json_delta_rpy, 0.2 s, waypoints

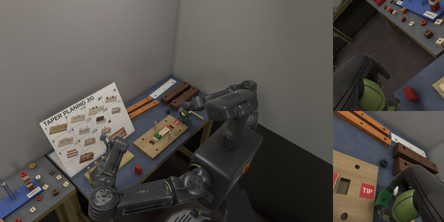R 432 -287 69, -1 -2 -100, 94 -33 0, 17, tips 15 23 124, 16 67 125, 6 44 69, -10 40 61, -21 40 55. L 397 369 137, 0 -1 -100, -11 -99 1, 28, tips 15 -17 124, 15 -76 125, 6 -44 74, -9 -40 65, -22 -39 59. Base. Camera -189 710 1204, 44 -58 -68, -75 -65 7

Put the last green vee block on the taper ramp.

{"right": {"position": {"x": 9.3, "y": 50.3, "z": 9.9}, "rotation": {"roll": -0.6, "pitch": 0.4, "yaw": 7.5}, "grip": 0.03, "thumb": {"thumb_x": 1.0, "thumb_y": 13.5, "thumb_z": -2.8}, "index": {"index_x": 1.6, "index_y": -12.9, "index_z": -3.3}, "middle": {"middle_x": 0.0, "middle_y": 0.0, "middle_z": -3.0}, "ring": {"ring_x": 0.0, "ring_y": 0.0, "ring_z": -2.2}, "little": {"little_x": 0.0, "little_y": 0.0, "little_z": -2.0}}, "left": {"position": {"x": 0.3, "y": 0.4, "z": -0.4}, "rotation": {"roll": -0.1, "pitch": -0.1, "yaw": -0.1}, "thumb": {"thumb_x": 0.1, "thumb_y": -0.1, "thumb_z": 0.0}, "index": {"index_x": 0.0, "index_y": 0.2, "index_z": 0.0}, "middle": {"middle_x": 0.0, "middle_y": -0.4, "middle_z": -0.7}, "ring": {"ring_x": -0.1, "ring_y": -0.2, "ring_z": -0.6}, "little": {"little_x": 0.1, "little_y": -0.1, "little_z": -0.5}}, "base": {"forward": -0.1, "left": 0.0, "turn_left": 0.0}}
